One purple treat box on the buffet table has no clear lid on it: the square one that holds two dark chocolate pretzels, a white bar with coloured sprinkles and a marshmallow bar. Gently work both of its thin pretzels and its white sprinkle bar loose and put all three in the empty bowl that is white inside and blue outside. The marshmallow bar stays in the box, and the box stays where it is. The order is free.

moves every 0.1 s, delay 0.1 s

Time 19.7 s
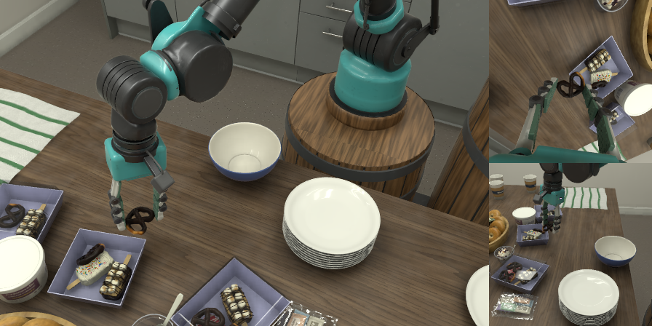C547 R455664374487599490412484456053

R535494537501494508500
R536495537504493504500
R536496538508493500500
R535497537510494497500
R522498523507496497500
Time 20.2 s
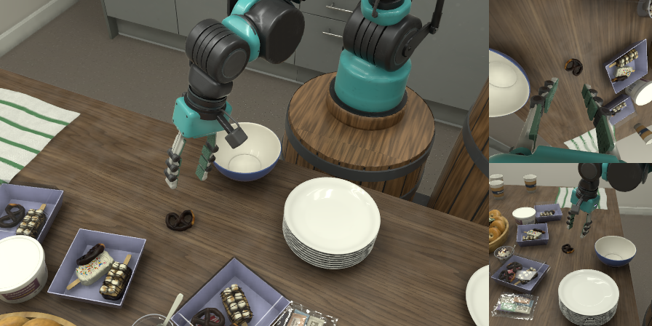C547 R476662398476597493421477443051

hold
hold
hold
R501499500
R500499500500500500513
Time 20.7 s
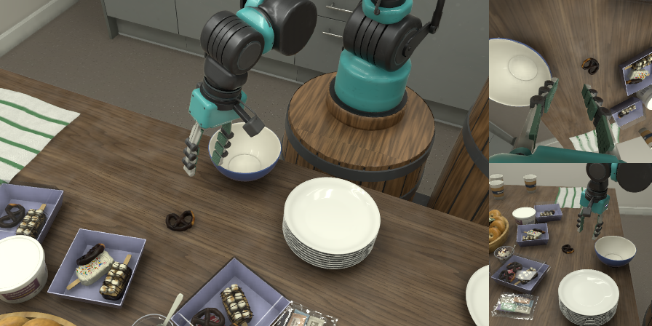C547 R479662401478598497422481440051

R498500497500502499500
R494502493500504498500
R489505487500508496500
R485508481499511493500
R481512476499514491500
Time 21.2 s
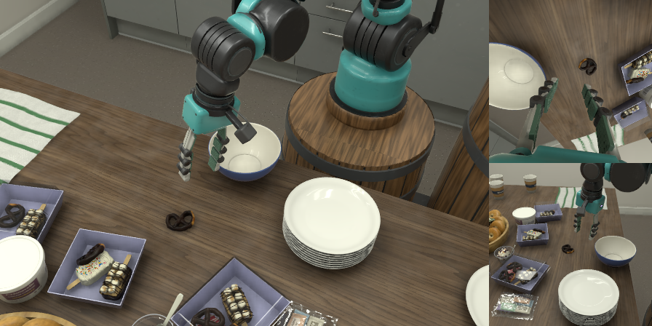C547 R476664397483599498416485447059

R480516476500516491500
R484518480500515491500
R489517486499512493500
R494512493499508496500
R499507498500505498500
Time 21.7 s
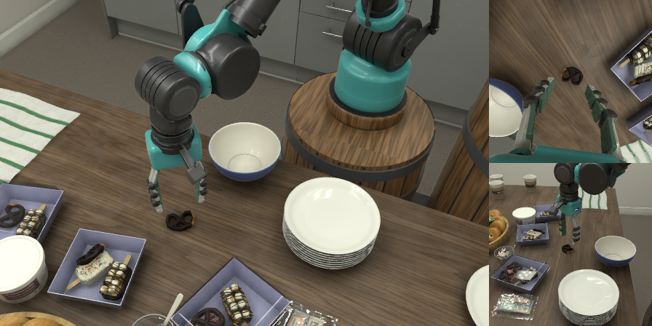C547 R467673386498600500405498470064

R501502500500502499500
hold
hold
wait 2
R500499501
hold
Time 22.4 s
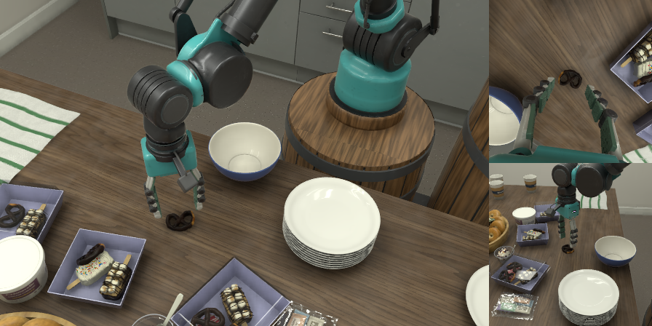C547 R467675386500600500404500474064

hold
R501503501
R501509501
R501514501500501500500
R501517501
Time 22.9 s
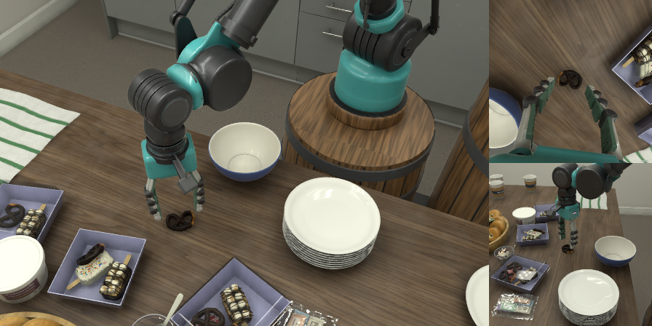C547 R467677386500600500404500474064

R501514501
R501509501
R501505501
hold
R500499500
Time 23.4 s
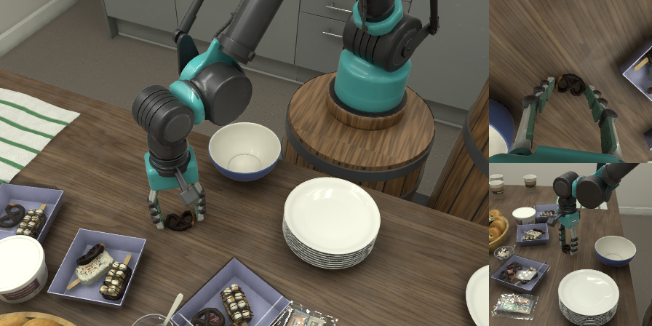C547 R467684386500600500403500475064

R500499500500500500490
hold
hold
hold
hold
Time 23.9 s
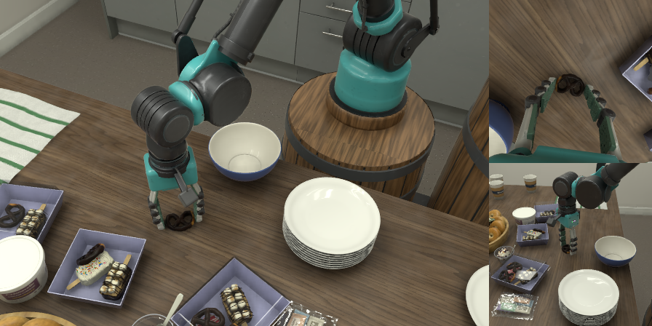C547 R467684386500600500403500475056

hold
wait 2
R501495501
R502490501
R502485502
R502481502
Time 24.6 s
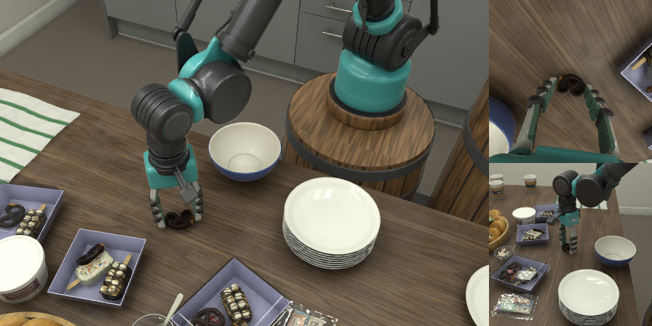C547 R467682386500600500403500475056

R503475503
R505472504
R504477504
R503485503
hold
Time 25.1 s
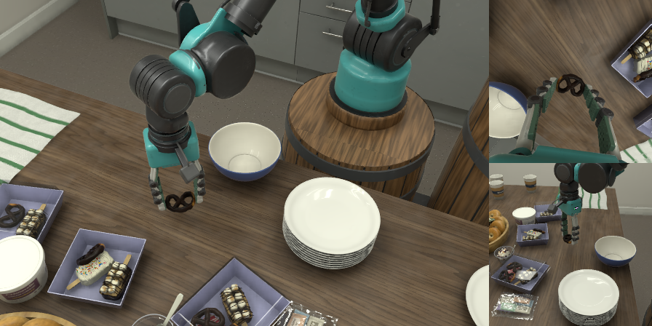C547 R468670388500600500403500475056

R501497501
hold
hold
R504497504499500502500
R508496508497500504500
R514493515495500506500
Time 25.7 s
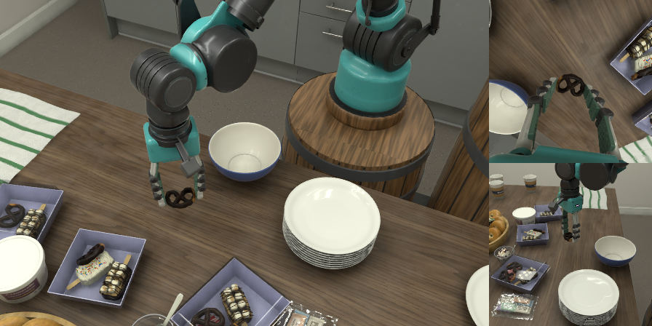C547 R469669388499600500403499475056

R519489521493500508500
R526487528492500510500
R530488533493500509500
R532490536
R533495535501501500500
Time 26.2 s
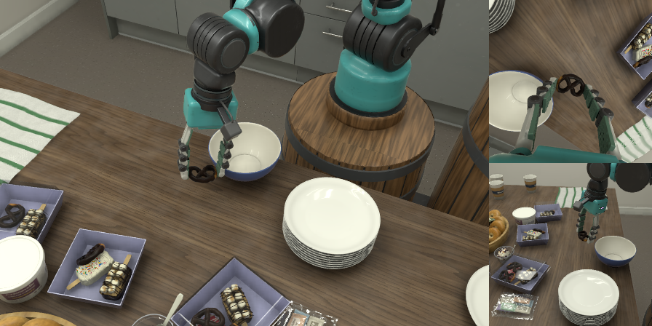C547 R480664401484598487405481476056

R531506532503501497500
R527517529504500496500
R519525521
R512528513500500500500
R507523507500500501500
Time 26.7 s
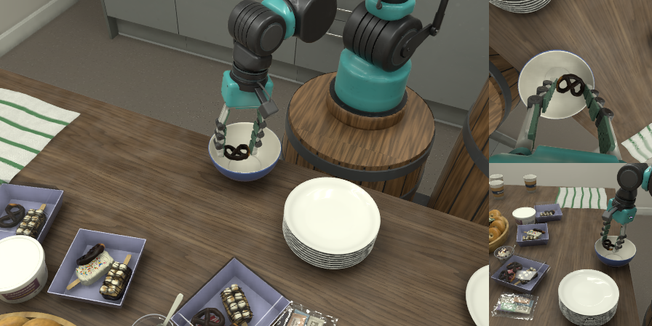C547 R495670418487599490404484476056

R504516504500500501500
R502511502
R500508501
R500504500
hold
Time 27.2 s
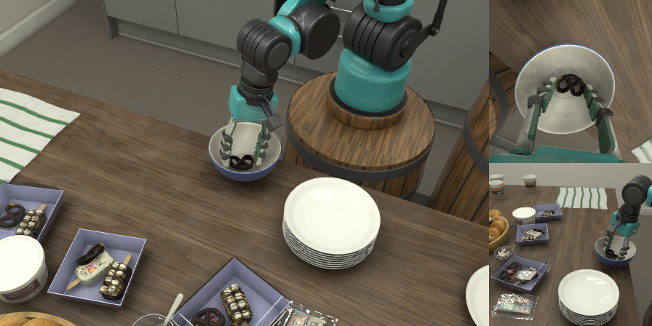C547 R497679420485598489404483476056

hold
R501499500500500500509
hold
hold
hold
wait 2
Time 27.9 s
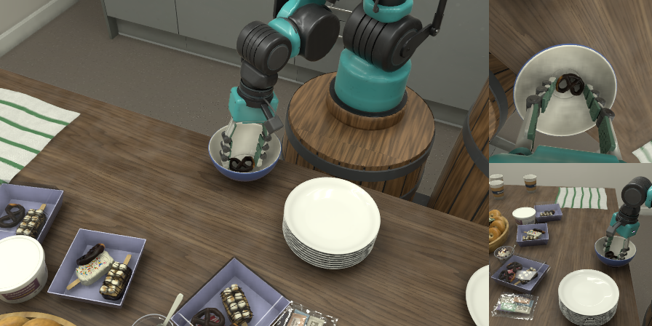C547 R497680420485598490404483476062

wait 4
R500499500
hold
R500499500
hold
hold
R501494500
R500487500500500500495
R496478497499499499500
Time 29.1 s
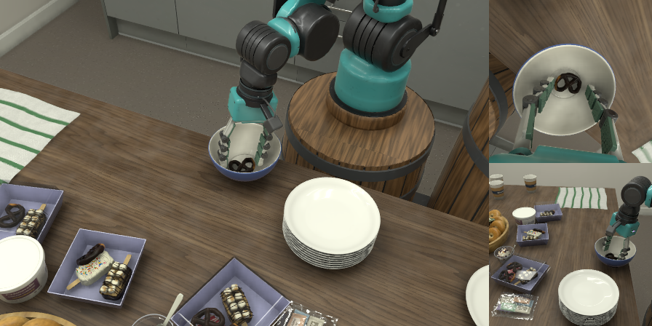C547 R497678420485598490404483476065

R491470493497497498500
R484464487495495497500
R477462483493494498500
R468471478491493500500
R462483473489492502500
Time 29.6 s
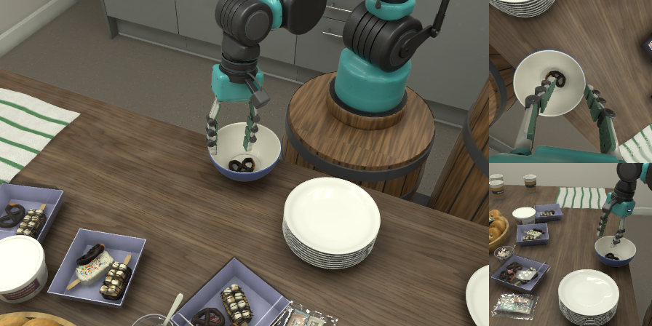C547 R490662415491598482406486471060

R458495470488492503500
R458502471489493504500
R458505471490494502500
R458506471492494499500
R458506472494493497500
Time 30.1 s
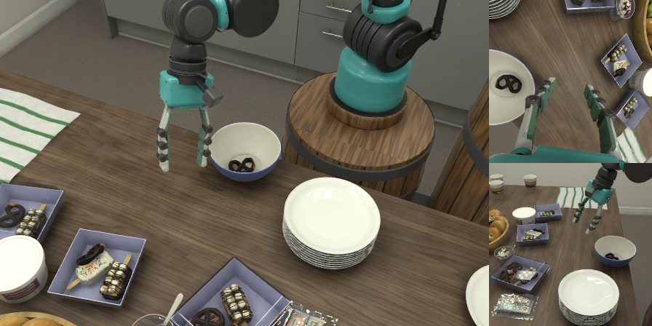C547 R465660397492592461411476461060

R459506472496493495500
R459506472498494493500
R459506473499494491500
R460506473498493490500
R462507472498493491500
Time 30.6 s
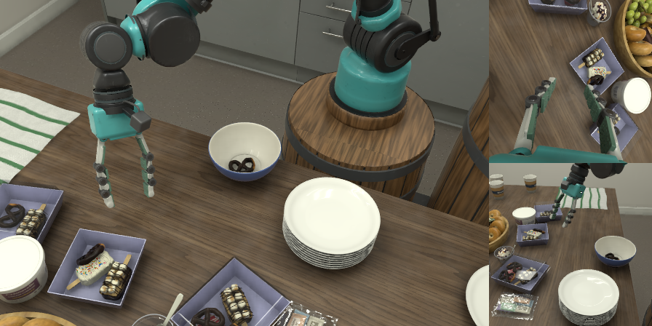C547 R444664383508590457414484452060

R469510473498494493500
R477511476498495495500
R486509483498497497500
R494506490498499499500
R498502496
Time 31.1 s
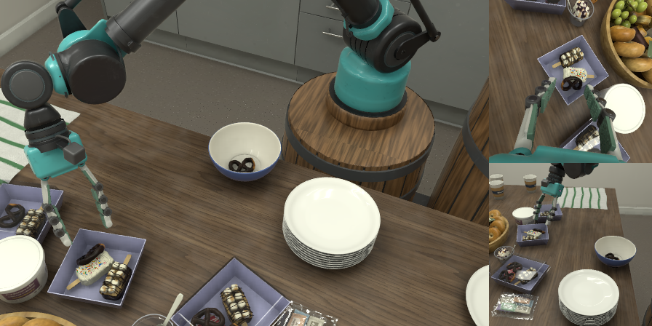C547 R428670369525586456418494443060

hold
hold
hold
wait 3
R501497501
hold
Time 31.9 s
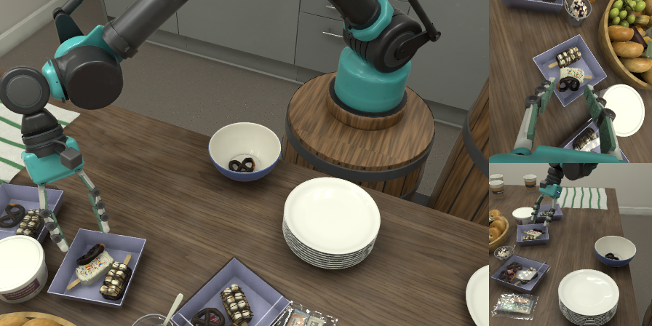C547 R428671368524586455418493443060

hold
hold
R502501498
R504505496
R505510494
R505513492499499501500
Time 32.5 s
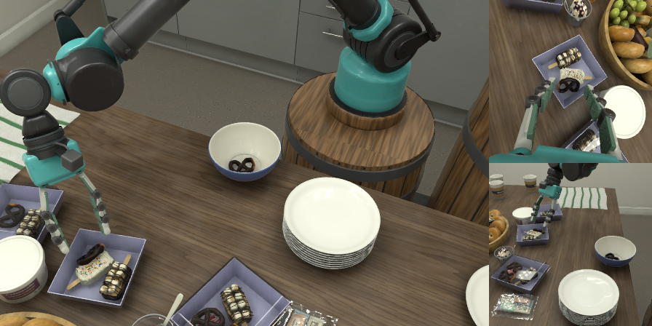C547 R428672367524586455418493443060

R505513492
R505511494500500500500
R504508496
R503505497
R502502498
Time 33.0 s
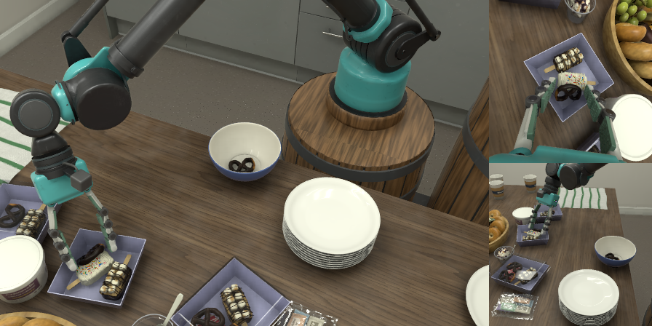C547 R430679363524586455419493442060

R501500499
R501499500
R501498500500500500490
hold
hold
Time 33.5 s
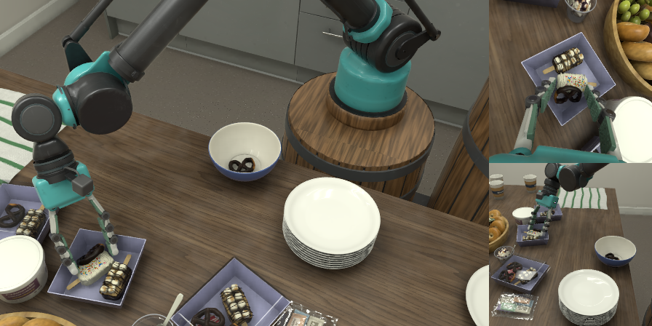C547 R431680362524586455419493442060

R501499501
hold
hold
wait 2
R500495502
R500491503
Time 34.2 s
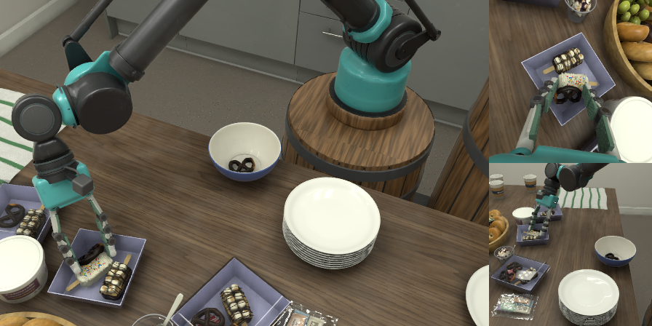C547 R431680362524586455419493442051

R501486503
R502482503
R504477504
R505475504
R505479503
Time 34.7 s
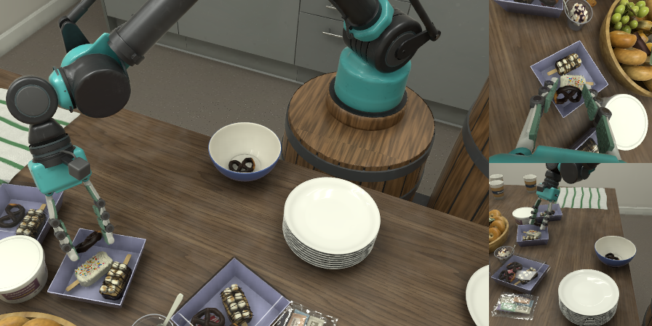C547 R431671364524586455419493442051

R503486502
R502493501
R501497501
hold
hold
R505497504500501501500
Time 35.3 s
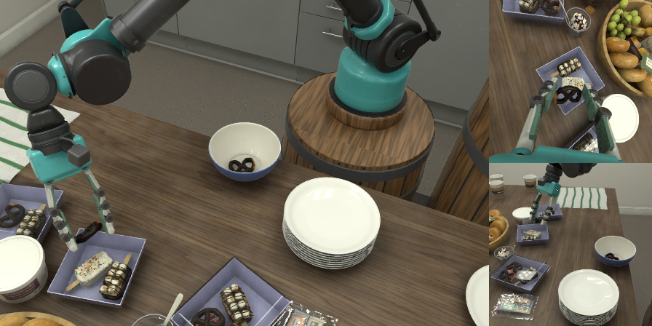C547 R432667365524586455419493442051

R511497508500503501500
R520495516500506502500
R527494523500508503500
R535493528500510504500
R539493532500512505500
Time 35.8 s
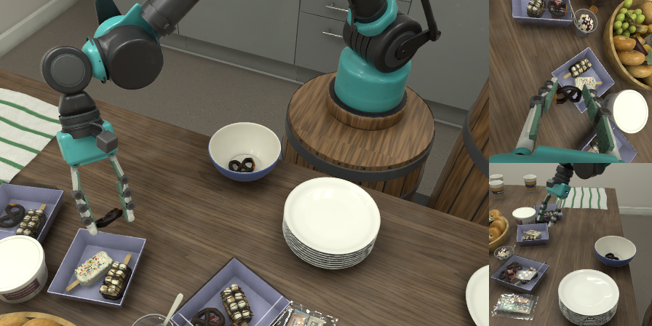C547 R442665373516586452413490451051

R540493534501512505500
R540493534501512503500
R540494533502512502500
R541495533503512501500
R542496534504512500500
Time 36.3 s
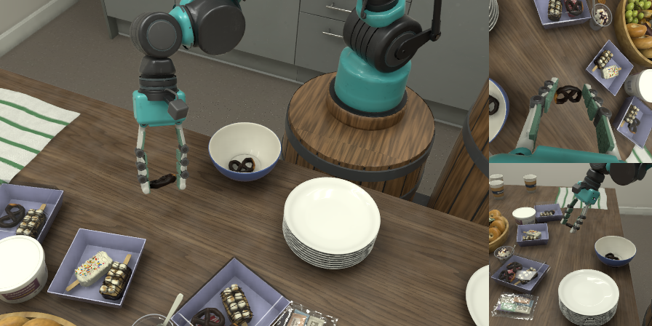C547 R464662392499588452405484473051

R541497534505512499500
R541498534506512497500
R541500533507512496500
R540505532508512496500
R537512530507512496500
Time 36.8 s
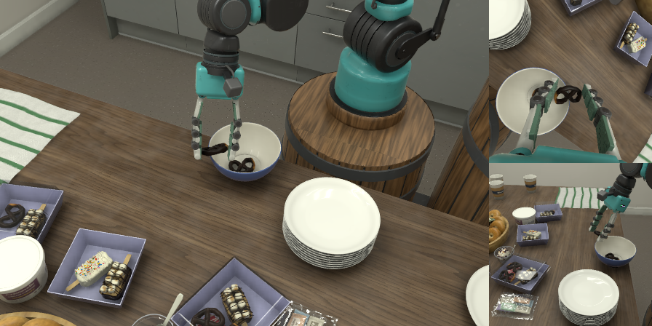C547 R486662411492592463401489495051

R529522524506512497500
R519529517504510499500
R511526509503507500500
R506519504502504500500
R503513502
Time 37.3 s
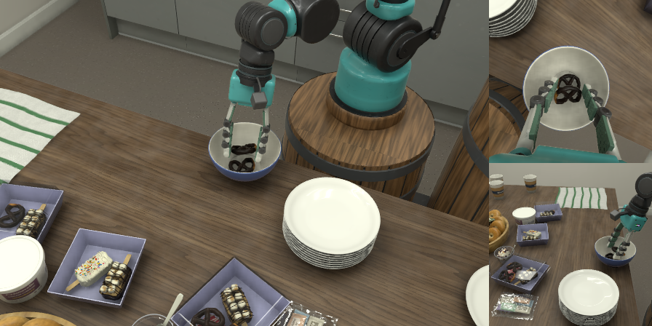C547 R498675421488595472401491513051

R501509501
R500504500
hold
hold
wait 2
R500500500
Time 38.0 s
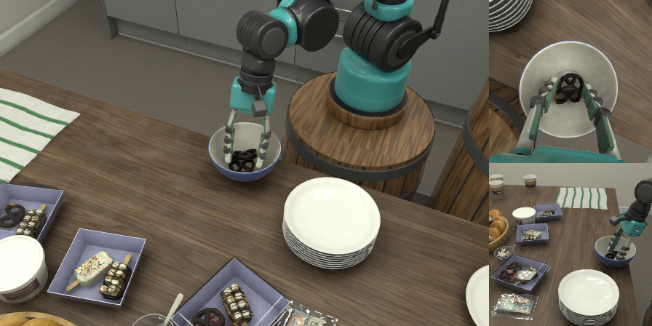C547 R498679421488595473401491513051

R500500499
hold
hold
hold
R500499500500500500508
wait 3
